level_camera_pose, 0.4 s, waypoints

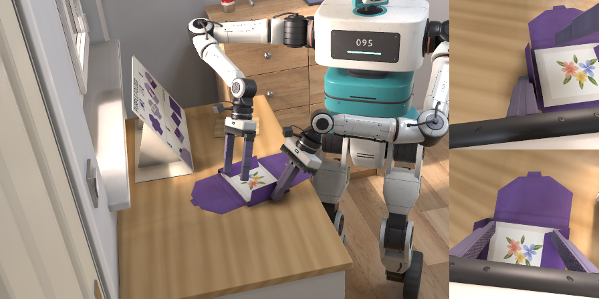R -73 1018 1446, -19 88 -43, -43 33 84, 118. L 43 1047 1352, -55 81 -20, -44 -8 90, 0. Base. Camera 1064, -6 54 84, 99 10 0
R482755612481588457457533584118 L511762588445581480456492590000 B500500500

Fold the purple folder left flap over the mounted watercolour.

R482758612483588456459534585120 L510759590443580483457488589000
